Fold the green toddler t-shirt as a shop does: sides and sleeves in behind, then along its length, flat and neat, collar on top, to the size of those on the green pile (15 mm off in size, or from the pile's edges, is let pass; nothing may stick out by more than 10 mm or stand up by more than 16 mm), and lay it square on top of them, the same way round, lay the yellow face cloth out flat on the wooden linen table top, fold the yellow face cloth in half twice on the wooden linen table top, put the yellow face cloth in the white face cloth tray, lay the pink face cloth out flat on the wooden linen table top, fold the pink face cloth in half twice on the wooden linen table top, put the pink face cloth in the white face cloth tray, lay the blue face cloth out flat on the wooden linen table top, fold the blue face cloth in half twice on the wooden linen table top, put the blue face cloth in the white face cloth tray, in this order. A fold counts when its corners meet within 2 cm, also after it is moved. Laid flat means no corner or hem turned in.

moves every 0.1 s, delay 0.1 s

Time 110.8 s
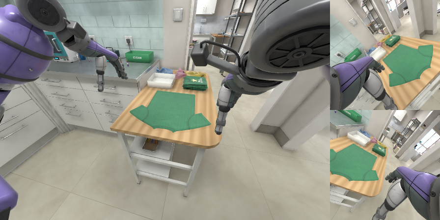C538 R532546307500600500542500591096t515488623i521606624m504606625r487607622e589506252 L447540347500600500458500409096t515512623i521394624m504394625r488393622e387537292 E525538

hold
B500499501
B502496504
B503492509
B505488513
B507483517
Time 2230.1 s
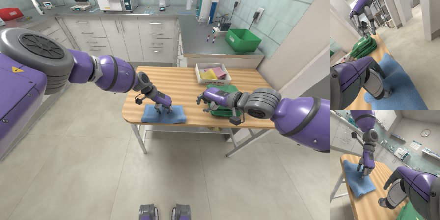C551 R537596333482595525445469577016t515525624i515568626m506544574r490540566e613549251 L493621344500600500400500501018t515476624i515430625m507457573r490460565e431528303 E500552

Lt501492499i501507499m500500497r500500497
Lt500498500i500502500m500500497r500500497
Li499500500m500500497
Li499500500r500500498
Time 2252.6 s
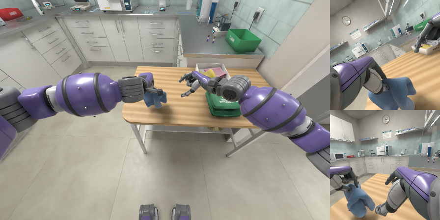C551 R515584353432571516494473596045t515506624i515588626m506544574r490540566e598566265 L479589355513593533501534406000t511462624i517444624m507455563r490457556e402547288 E500552

R494499504500502504500 L501498503495500499500i501511496
R494500503500502503500 L500499502496501499500
R497499502500501502500 L500499501
R499500500
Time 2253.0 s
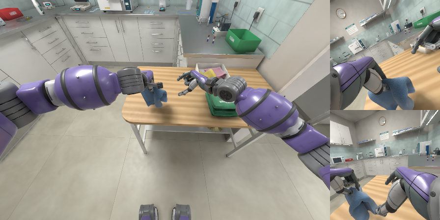C551 R512584355428567518499474597046t515505624i515589626m506544574r490540566e595569266 L479588356514596526501526403000t511462624i517445624m507455563r490457556e403545289 E500552

hold
L500500500
hold
hold
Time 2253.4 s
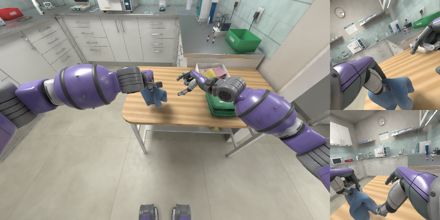C551 R512584355428567518499474596046t515505624i515589626m506544574r490540566e595569266 L479588356514596526501526403000t511463624i517445624m507455563r490457556e403545289 E500552

hold
hold
hold
hold
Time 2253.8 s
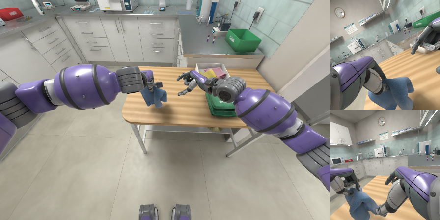C551 R512584355428567518499474596046t515505624i515589626m506544574r490540566e595569266 L479588356514596526501526403000t511463624i517445624m507455563r490457556e403545289 E500552

hold
hold
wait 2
R499500497499501501500
R498500494499502501500t500499500i500501500
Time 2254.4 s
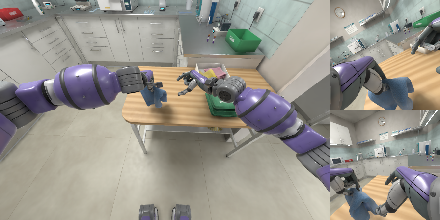C551 R512584355428567518499474596046t515505624i515589626m506544574r490540566e595569265 L479588356514596526501526403000t511463624i517445624m507455563r490457556e403545289 E500552

R498501491500503502500
R498501491500504502500
R497501490499505502500
R497501490499505503500t500499500i500501500
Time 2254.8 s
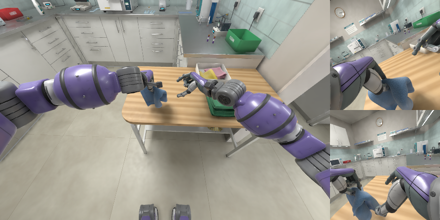C551 R511584352427566520504474597047t515504624i515589626m506544574r490540566e595572263 L479588356514596526501526403000t511463624i517445624m507455563r490457556e403545289 E500552

R496501490499505503500
R497501491500505503500e496511491
R496502491500506503500e494512490
R496502492499506503500t500499500i500501500
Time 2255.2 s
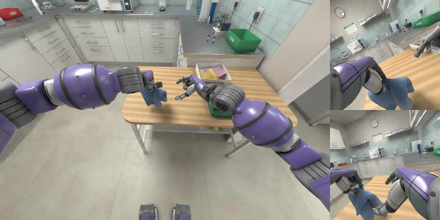C551 R510584348426563526513476596048t515504624i515590626m506544574r490540566e592578258 L479588356514596526501526403000t511463624i517445624m507455563r490457556e403545289 E500552

R495502492499506503500
R495503493499506503500t500499500
R494503493499507504500
R494503495500507504500t500499500i500501500
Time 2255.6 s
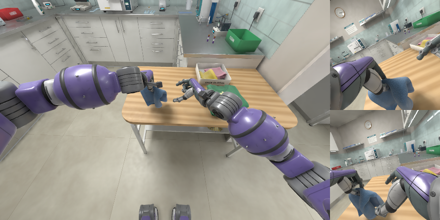C551 R508585345426560531522478595049t515503624i515591626m506544574r490540566e588584253 L479588356514596526501526403000t511463624i517445624m507455563r490457556e403545289 E500552

R493504495500507504500
R494504496499507503500t500499500
R494504497499507503500
R493504498499507504500t500499500i500501500
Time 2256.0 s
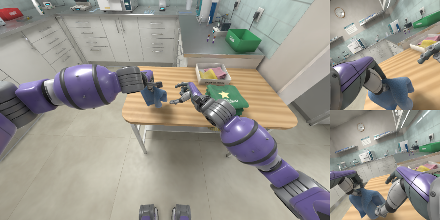C551 R505586343427556538533480592050t515502624i515592626m506544574r490540566e580591249 L479588356514596526501526403000t511463624i517445624m507455563r490457556e403545289 E500552

R492505499499507504500
R492504499499507504500t500499500
R493505500500507503500
R493505500500507503500t500499500
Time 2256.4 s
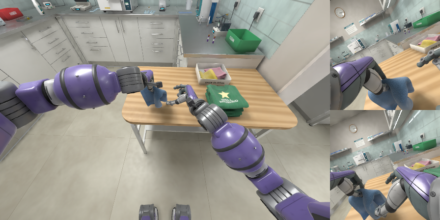C551 R503588343428553544542483589052t515501624i515593626m506544574r490540566e574595247 L479588356514596526501526403000t511463624i517445624m507455563r490457556e403545289 E500552

R492505500499506503500
R492505500499506503500
R492505502500504502500
R491506504500502501500
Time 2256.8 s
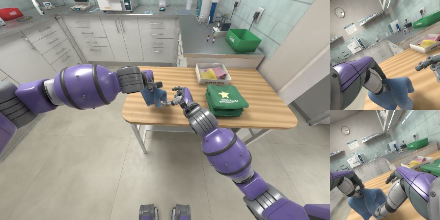C551 R500590343430550550550486585052t515501624i515593626m506544574r490540566e565599244 L479588356514596526501526403000t511463624i517445624m507455563r490457556e403545289 E500552

R490507506
R489508508
R489508509
R489507508e492500507
